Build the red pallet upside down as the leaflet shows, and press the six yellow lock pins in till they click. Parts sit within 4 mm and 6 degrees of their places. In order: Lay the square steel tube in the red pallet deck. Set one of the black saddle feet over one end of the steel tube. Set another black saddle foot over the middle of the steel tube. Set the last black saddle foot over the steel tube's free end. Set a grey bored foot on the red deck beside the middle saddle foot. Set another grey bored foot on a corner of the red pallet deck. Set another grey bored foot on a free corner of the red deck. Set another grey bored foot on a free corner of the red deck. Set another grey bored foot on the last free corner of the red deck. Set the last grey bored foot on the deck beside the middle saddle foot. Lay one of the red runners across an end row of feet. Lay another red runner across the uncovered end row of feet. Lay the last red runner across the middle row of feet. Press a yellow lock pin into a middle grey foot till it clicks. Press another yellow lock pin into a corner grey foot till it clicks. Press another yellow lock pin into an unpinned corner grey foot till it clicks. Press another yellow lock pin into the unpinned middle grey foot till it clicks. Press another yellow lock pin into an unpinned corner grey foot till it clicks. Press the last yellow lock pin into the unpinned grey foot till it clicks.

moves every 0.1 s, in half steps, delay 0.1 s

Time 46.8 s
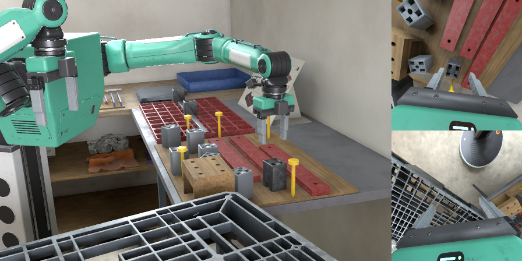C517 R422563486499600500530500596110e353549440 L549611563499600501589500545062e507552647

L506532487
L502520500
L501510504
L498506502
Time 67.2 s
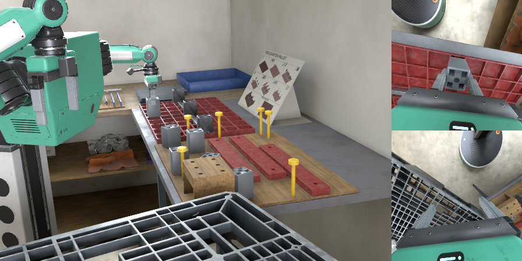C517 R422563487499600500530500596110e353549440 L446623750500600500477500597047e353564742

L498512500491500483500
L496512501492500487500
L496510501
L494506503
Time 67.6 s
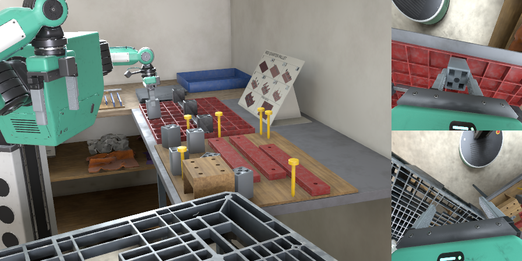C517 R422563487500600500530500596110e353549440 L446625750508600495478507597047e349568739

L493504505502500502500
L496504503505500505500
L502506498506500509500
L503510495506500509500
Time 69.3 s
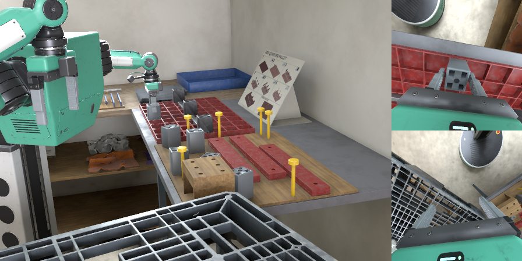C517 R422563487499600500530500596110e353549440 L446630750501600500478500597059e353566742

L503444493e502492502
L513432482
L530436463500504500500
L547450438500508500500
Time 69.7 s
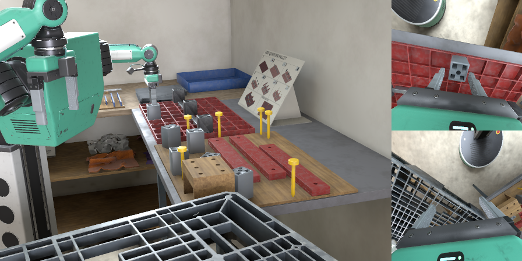C517 R422563487500600500530500596110e353549440 L448617747501600500478500597059e356563743

L556464420500510500511e564498534
L559476413500510500500e573500537
L558484409500512500500e583498537
L554490408498512500500e593496533
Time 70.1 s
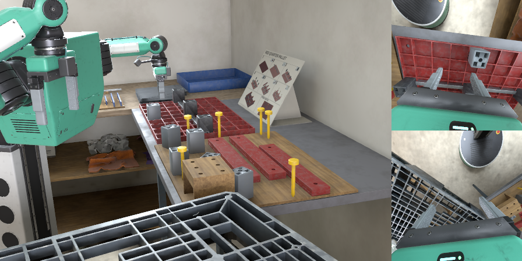C517 R422563487499600500530500596110e353549440 L461610730501600501485499599070e372562751

L552492406498512500500e598494530
L549494403500512500500e606494527
L547494403500512500500e615496520
L545496401498512500500
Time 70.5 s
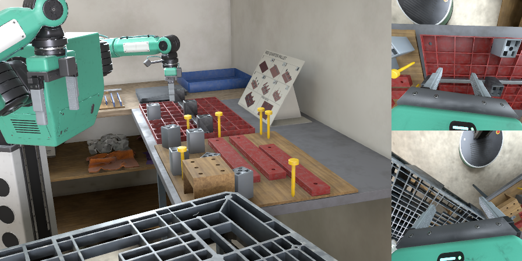C517 R422563486499600500530500596110e353548440 L472609709501600501494499600070e395560757

L542494400498512498500
L538494400500512498500
L536492399500512500500
L534494397498510500500
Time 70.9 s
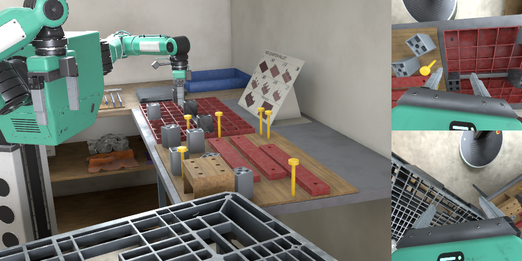C517 R422563487499600500530500596110e353548440 L481608686501600501504499600070e424557756

L532494397498510500500
L530494398500512500500
L530494396500512500500
L528494396498512498500
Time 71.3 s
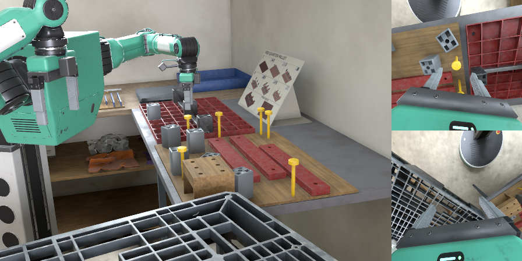C517 R422563486499600500530500596110e353548440 L489607664500600501512499599070e454555747

L523492395498512498500
L521492395500512500500e608488419
L521494395500512500500e601482410
L521494395498512500500
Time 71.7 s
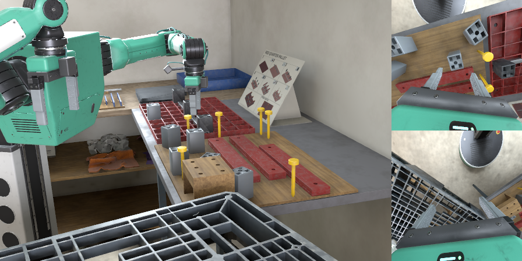C517 R422563486499600500530500596110e353549440 L494606640500600501521499598070e478553729

L519494394498512500500
L515496394500512498500
L515498394500512498500
L515500394498512500500
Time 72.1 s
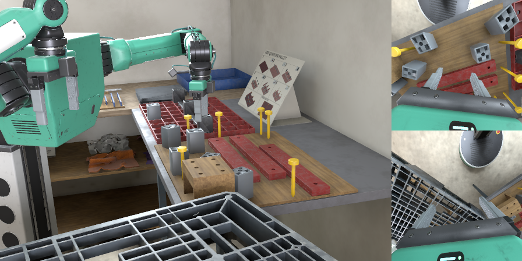C517 R422563486499600500530500596110e353549440 L499605616500600501530499595070e494552707

L513502394498512500500e549498393
L509506395498512500500e541494392
L508516399498510498500
L508526403500508498500
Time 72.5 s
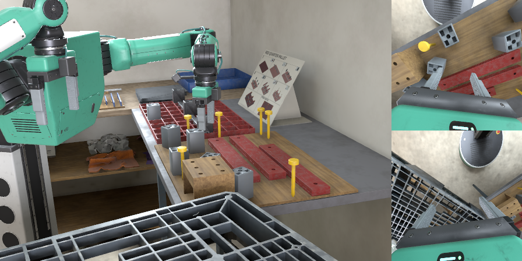C517 R422563486499600500530500596110e353549440 L501607593500600500538500592070e504552684

L506530424500506500500
L503534457
L501532484
L500522498498500498500
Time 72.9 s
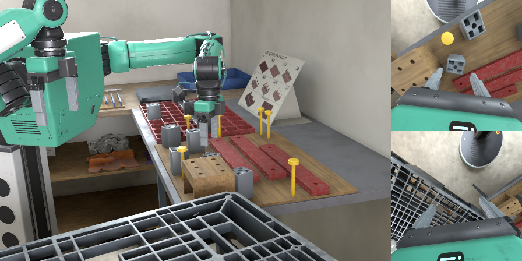C517 R422563486499600500530500596110e353549440 L503614578499600501541499591070e506556671

L499510504
L499506504
hold
L498500502
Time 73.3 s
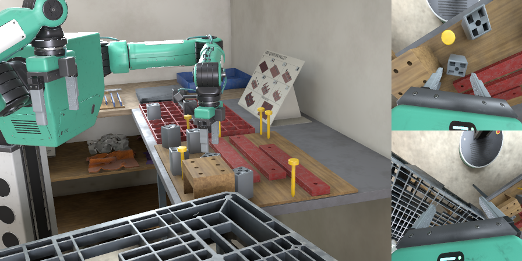C517 R422563486500600500530500596110e353549440 L503616578500600500541500591070e506557672

L498500502
hold
hold
hold
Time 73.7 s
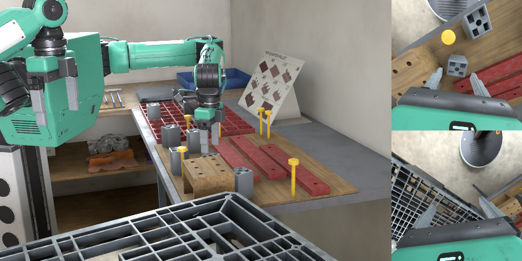C517 R422563486499600500530500596110e353549440 L503617578500600500541500591070e506557672

hold
hold
L499496504
hold
L499498504
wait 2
L496516501
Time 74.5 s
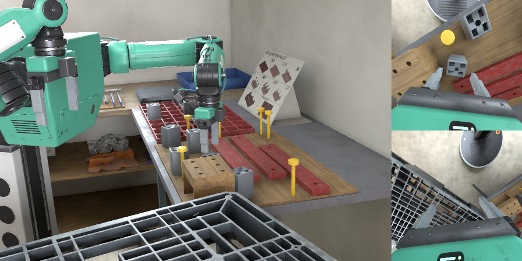C517 R422563486499600500530500596110e353549440 L503616578500600500541500591070e506557672

L496532501500498500500
L498544500
L498546502
L498540502e500516498
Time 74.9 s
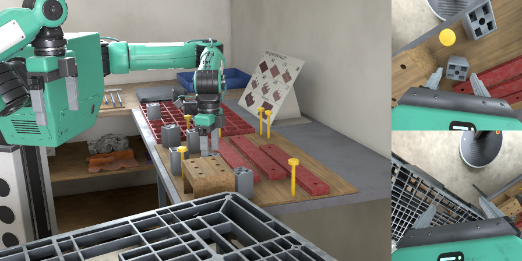C517 R422563486499600500530500596110e353549440 L502624578500600500541500591070e506562671

L498526502
L498512502
hold
hold
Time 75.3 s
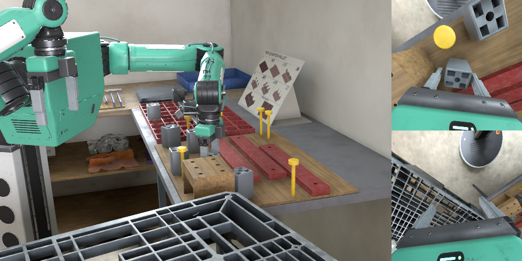C517 R422563486499600500530500596110e353549440 L502629578500600500541500591070e506563671

L498498502500500500460
L498498502500500500460
L498498502500500500460
L498498502500500500490
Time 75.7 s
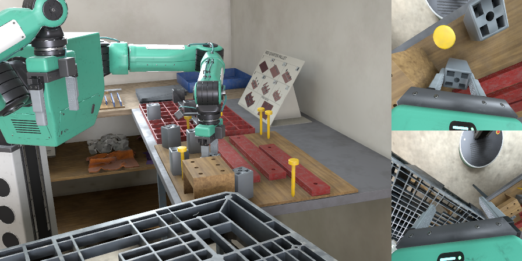C517 R422563486499600500530500596110e353549440 L502629578500600500541500591055e506563671

L498498502500500500490
L498498502500500500490
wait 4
L499476504
L502452512
L511444541498506500500
L520448570498512500500
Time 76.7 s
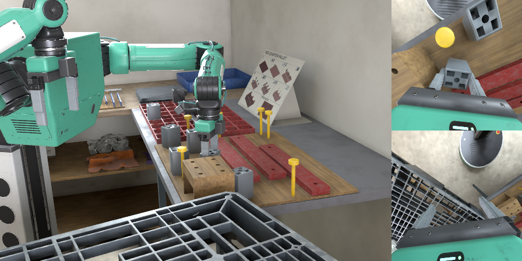C517 R422563486499600500530500596110e353549440 L503623580500600500541500591055e506560676

L527458593500518500500e481478584
L531468602500522500500e473482594
L532478606500524500500e467488593
L532484606502524500500e462492591
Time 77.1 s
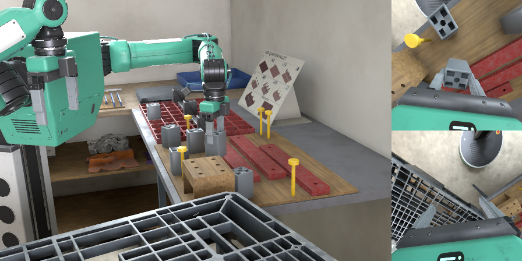C517 R422563486499600500530500596110e353549440 L509615600500600499554501584055e500556696

L532486606502524500500e458496588
L532486606500524500500e453498585
L532490606500524500500e450498579
L532492608500524500500e447494574
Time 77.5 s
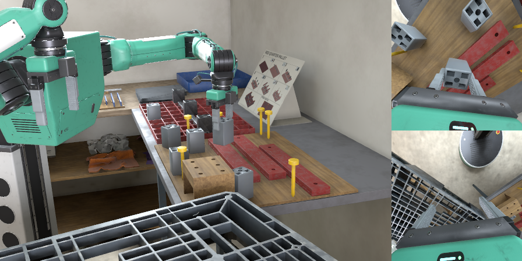C517 R422563486499600500530500596110e353549440 L517612623500600500569500573055e489555715

L532492608500524500500
L532492606500526500500
L532492606502526500500
L532494606502524498500
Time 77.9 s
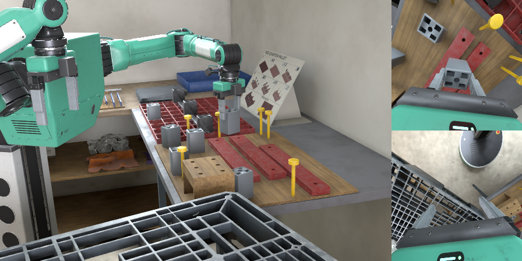C517 R422563486500600500530500596110e353549440 L524611646500600500581501558055e477555730

L532494606500524498500
L532496606500524500500e454498538
L532498606500524500500e457496533
L532500606502526500500
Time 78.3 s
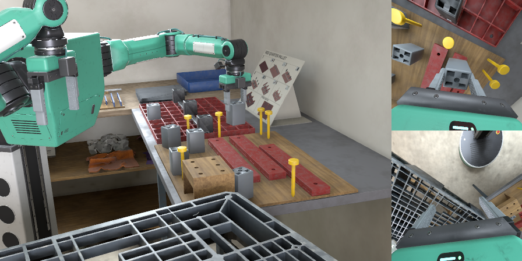C517 R422563487499600500530500596110e353549440 L532610670500600500590500543055e466555739

L532504606502526498500
L531510604500524498500
L528522597500518500500
L526532583502514500500
